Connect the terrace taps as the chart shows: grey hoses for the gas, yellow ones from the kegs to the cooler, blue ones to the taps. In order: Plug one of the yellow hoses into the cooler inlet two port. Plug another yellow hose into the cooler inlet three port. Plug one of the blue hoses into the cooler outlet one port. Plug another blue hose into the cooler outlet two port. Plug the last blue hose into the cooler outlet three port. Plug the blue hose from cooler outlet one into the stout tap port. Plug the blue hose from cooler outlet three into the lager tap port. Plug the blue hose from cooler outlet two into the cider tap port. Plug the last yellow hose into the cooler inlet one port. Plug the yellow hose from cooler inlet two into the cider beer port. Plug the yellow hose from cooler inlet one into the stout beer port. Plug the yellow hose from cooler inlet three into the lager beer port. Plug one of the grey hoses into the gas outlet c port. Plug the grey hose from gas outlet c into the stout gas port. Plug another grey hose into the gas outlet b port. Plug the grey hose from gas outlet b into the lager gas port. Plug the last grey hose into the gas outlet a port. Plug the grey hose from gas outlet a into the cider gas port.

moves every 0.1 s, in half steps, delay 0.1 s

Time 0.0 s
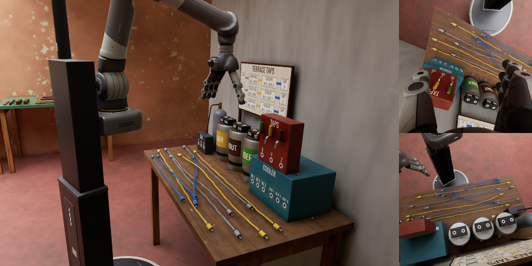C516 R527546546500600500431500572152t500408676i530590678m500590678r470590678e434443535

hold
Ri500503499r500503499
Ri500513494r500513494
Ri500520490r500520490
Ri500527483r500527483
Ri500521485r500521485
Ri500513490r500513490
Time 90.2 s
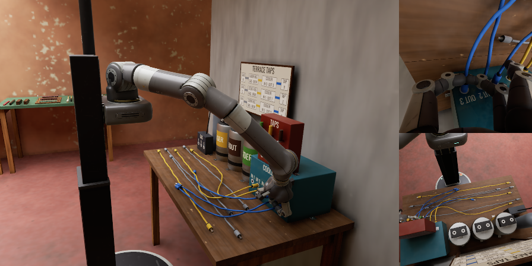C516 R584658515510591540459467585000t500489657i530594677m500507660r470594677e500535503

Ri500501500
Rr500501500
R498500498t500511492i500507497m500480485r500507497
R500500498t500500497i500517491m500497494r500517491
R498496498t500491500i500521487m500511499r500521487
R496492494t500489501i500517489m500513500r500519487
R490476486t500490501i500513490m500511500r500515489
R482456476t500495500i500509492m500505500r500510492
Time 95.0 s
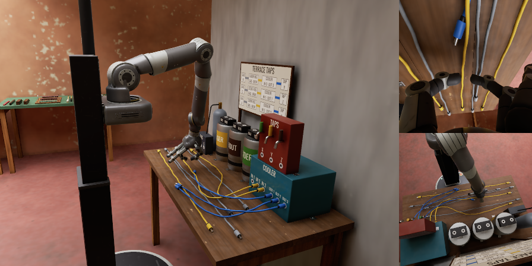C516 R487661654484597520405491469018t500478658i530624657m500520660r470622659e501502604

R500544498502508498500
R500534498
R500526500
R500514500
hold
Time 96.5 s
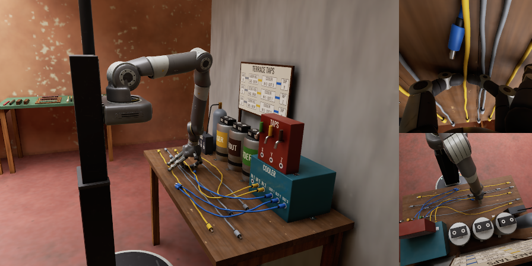C516 R487673654486597522404492475005t500484658i530624657m500512661r470622659e501512609

Rt500501500m500498499
Rt500506496i500497503m500488492r500501499
Rt500513492i500493506m500478485r500497502
Rt500518489i500493506m500471479r500493505
Rt500517490i500492506r500493506
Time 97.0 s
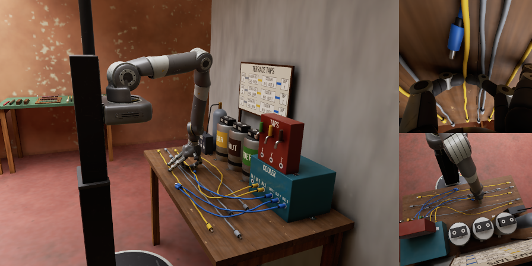C516 R487673654486597522404492475000t500486657i530620661m500509659r470618663e501512609

Ri500492506m500474481r500495504
Ri500492506r500497502
Ri500492506
Rr500498501
Ri500492506r500498501
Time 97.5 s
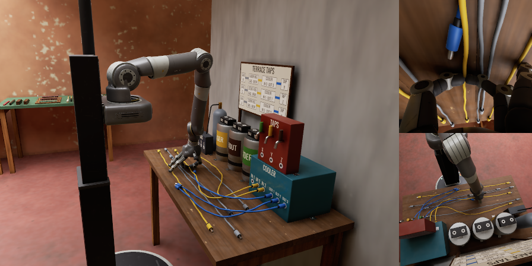C516 R486673653485597521404491475000t500487657i530615665m500508659r470609670e501512608

R502498500r500496502
R502486500t500516490r500495503
R504470502r500495503
R516450506t500515491m500475483r500495503
R534442514500502500500t500512493i500497502m500480487r500495503
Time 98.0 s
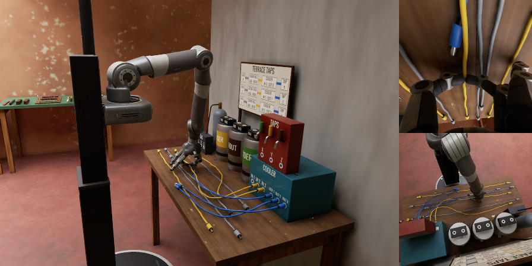C516 R487668654485597522404491475000t500487657i530608670m500508659r470603673e501509607

R566464527500504500500t500509495i500497502m500485491r500495502
R588496535500506500500t500508496i500498501m500486492r500498501e524528468
R572526529i500500499r500499500
R538542517t500508496m500486492r500499500
R514544506t500509495i500504497m500485491
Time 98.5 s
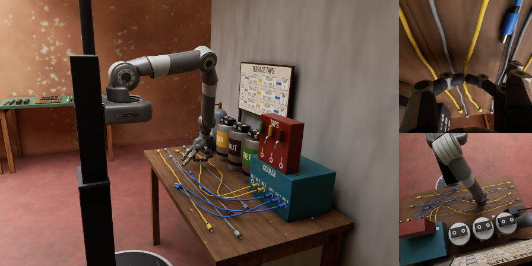C516 R504666661486597522403491478000t500486658i530602674m500509660r470598675e506510600

R504538502t500511494i500506496m500482489r500498500
R500522500t500510494i500506496m500483489r500497501
Rt500509495m500485491r500497501
Rt500511494m500482489r500499501
Rt500512493i500504498m500479487
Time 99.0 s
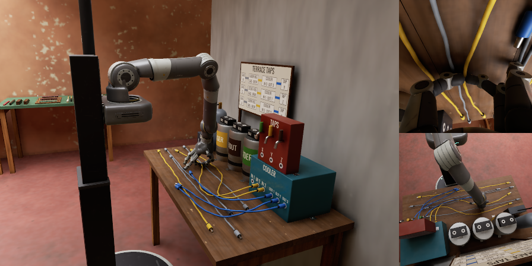C516 R505671661485597521403490478000t500487658i530604673m500509660r470594676e507518599

R496506500t500513492i500503498m500479486r500501500
Rt500508494i500508495m500486490r500508496
Rt500499498i500518487m500500496r500520488
Rt500492500i500513490m500510500r500521487
R498502498t500492501i500514488m500511500r500516489
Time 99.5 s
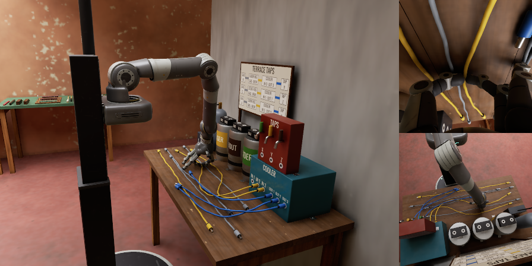C516 R505672661486597522403490478003t500485656i530615666m500511660r470607670e507518600

Rt500492502i500509492m500509501r500513490
Rt500493502i500511490m500504500r500509493
Rt500494502i500505495m500501500
Rt500495502i500505495m500499500
Ri500504496
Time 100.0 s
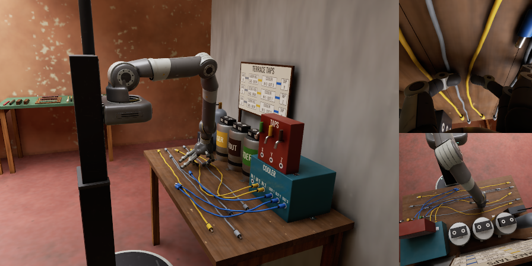C516 R505672661487597522403492478019t500478657i530621660m500520660r470625657e506518600

Rt500496502
Rt500497503
R502500500
R502486500
R500470500
R498448498t500501500
R500432498t500502499
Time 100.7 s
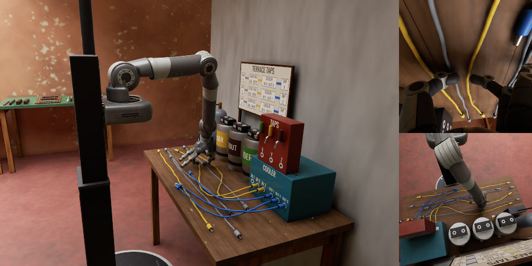C516 R505669661487597522403492478021t500475659i530622659m500520660r470625657e506514600

R500440500t500503498
R498460502t500502499
R498480502
R500494500
hold
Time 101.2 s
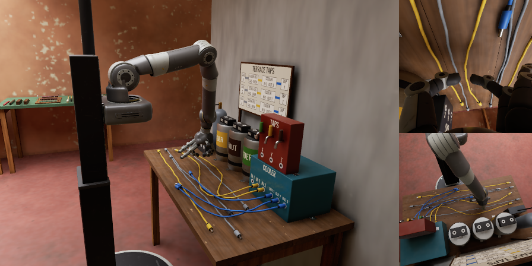C516 R505656661487597522403492478019t500478658i530622659m500520660r470625657e505503597

R502500500
R500500498
R496500486
R490500470
R481500448500498502500
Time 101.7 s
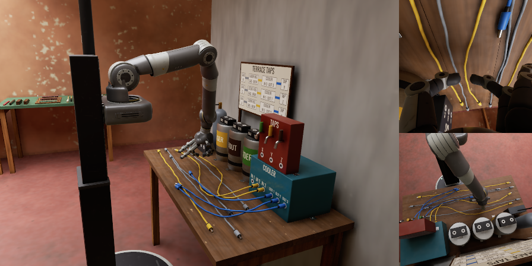C516 R504656660486597522403491478019t500478658i530622659m500520660r470625657e505503596

R473500430
R467500414500496502500
R463500403
R465500408500496502500
R471500422500496502500
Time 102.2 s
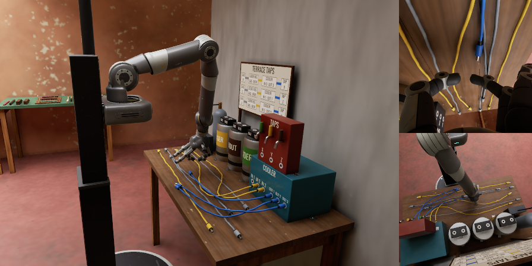C516 R497656640485596522403490476019t500478658i530622659m500520660r470625657e507497588

R479500444
R486500466498498500500
R492500482
hold
R500500498
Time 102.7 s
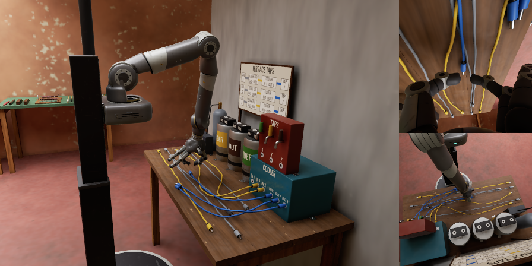C516 R492655626484596521404490473019t500478658i530622659m500520660r470625657e507494583

hold
hold
hold
R512512502
R526526504
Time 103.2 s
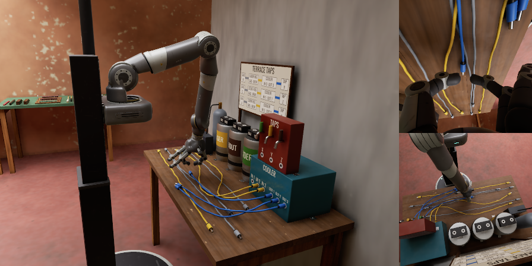C516 R492656626484597521404490473019t500478658i530622659m500520660r470625657e507494583

R544542509500500498500
R554554511500500496500
R544556509500500496500
R528550506
R528536506
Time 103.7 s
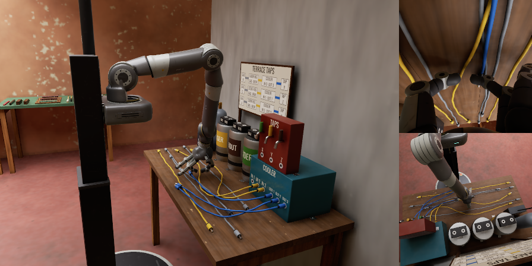C516 R503669628486597521404491473019t500478658i530622659m500520660r470625657e512507581

R534518508
R534494508
R524476506
R490464498
R454458491
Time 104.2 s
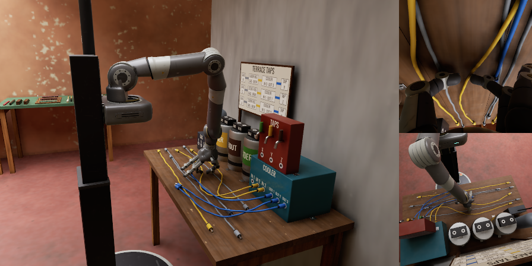C516 R510669630486597521404492474018t500478658i530622659m500520660r470625657e514512577

R432464487
R426476487
R438486487500500500500
R458490491
R478496496
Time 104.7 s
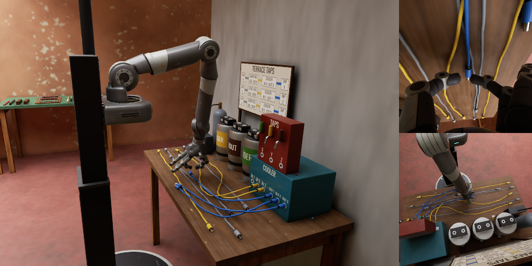C516 R493662626487597521404493474018t500478658i530622659m500520660r470625657e508499588

R492498498
hold
hold
hold
R502512500500498498500t500501499i500502498m500497499
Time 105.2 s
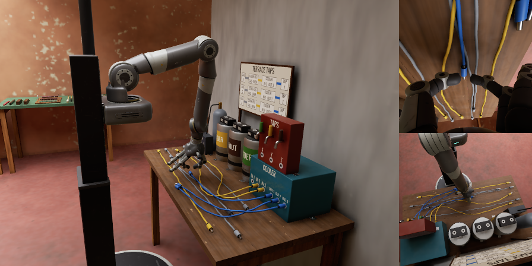C516 R491661626487597521404492473018t500478658i530622659m500520660r470625657e506498590

R502524500500494496500t500506497i500500499m500490495r500497503
R502534500502494494500t500502499i500503498m500497499r500499500
R502538500502494494500t500507497i500501499m500490495r500497502e498532528
R502534500t500499501i500505495m500500502r500502498
R502526500t500499502i500505496m500504503
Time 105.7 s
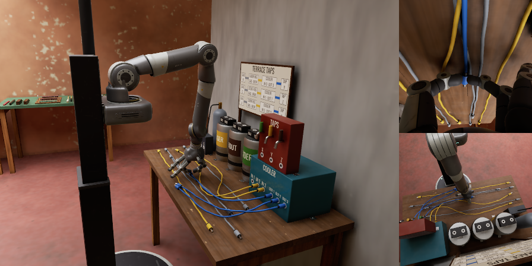C516 R492669626489597522405496469005t500483656i530620661m500511656r470622659e506504595

R510514502500502500500t500498502i500503497
R518504504500504500500i500503497
R518502504500508500500i500505496
R514506506500512500500i500505496
hold
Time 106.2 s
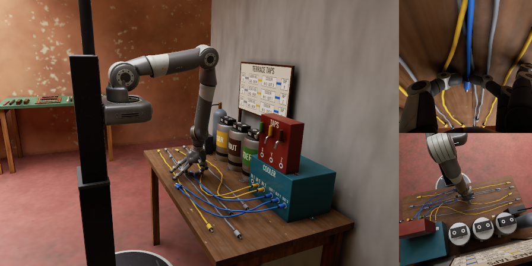C516 R495672627490597522404496473013t500481658i530620661m500518660r470625657e507508595

R504504504500504498500i500503497
Rm500499501
hold
hold
Rt500504500m500501501
R502504502t500505500
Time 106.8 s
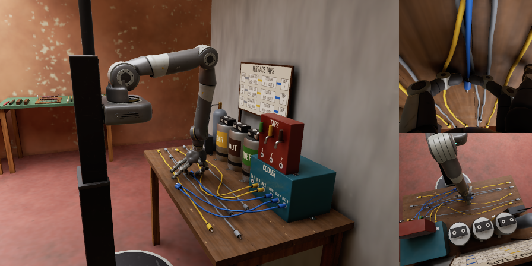C516 R495672627491597522403496476014t500481658i530624657m500518659r470625657e507507596

hold
Rt500504500
Rt500503500m500501501
Rt500503500
Rt500503500
Rt500503500m500501501
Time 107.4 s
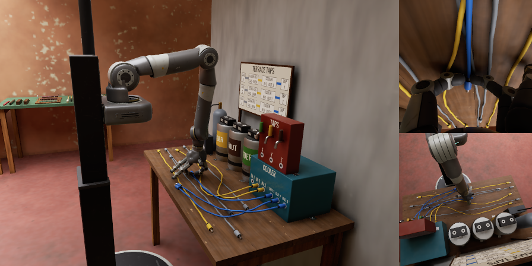C516 R496672627491597522403496476008t500488658i530624657m500519659r470625657e507507596

Rt500503500
Rt500503500
Rt500499500
Rt500505496i500497503m500490496r500497503
Rt500511492i500493506m500480490r500493506
Rt500516489i500493506m500474485r500493506
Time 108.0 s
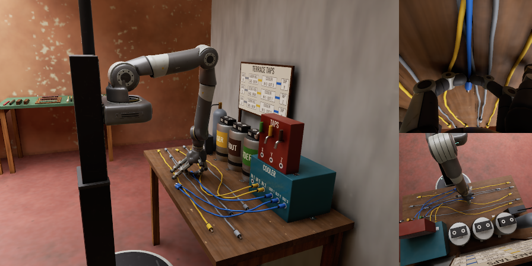C516 R496672627491597522403496476005t500490658i530624657m500519658r470624657e507508596

Rt500514491i500492506m500478488r500492506
Rt500514490i500492506m500478487r500492506
Rt500516489i500492506m500476486r500492506
Ri500492506r500492505
Rm500476485r500492505
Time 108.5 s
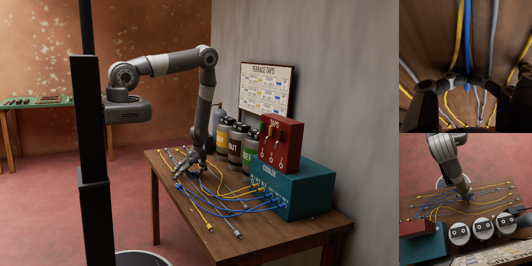C516 R496672627491597522403496476000t500492657i530617663m500515658r470612667e507508596

Rt500517488i500492506m500475485r500492505
R502502502r500492505
R502490502i500492506
R502474502m500475484r500494503
R500454500t500517487
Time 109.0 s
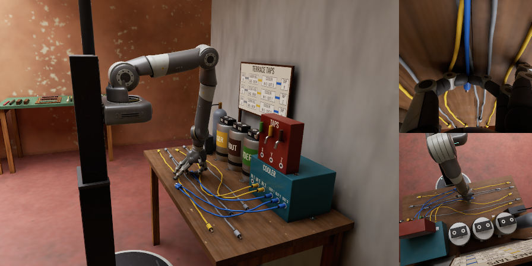C516 R496671627490597522403495476000t500492658i530613667m500515659r470603673e507507595

R498440500t500515490i500497502m500478487r500497501
R500446500t500512492i500496502m500483491r500494503
R500462500t500510493i500498501m500485492r500494503
R500480500t500510493i500499501m500486492r500495502
Rt500507495i500497501m500490495r500498500
